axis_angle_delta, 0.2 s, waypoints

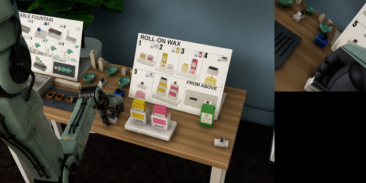R 611 149 20, 0 0 -100, 100 2 0, 37, tips 20 28 148, 31 83 150, 9 84 150, -13 48 80. Camera -174 -450 967, 67 39 -64, 46 -89 -6

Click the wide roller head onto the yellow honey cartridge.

position: 0.0 0.0 0.1; rotation: -0.42 -0.17 0.89 0.7; gripper: 1.6; thumb: 0.0 1.2 0.1; index: 0.0 -1.1 0.0; middle: 0.0 -0.9 0.0; ring: 0.0 0.0 0.0
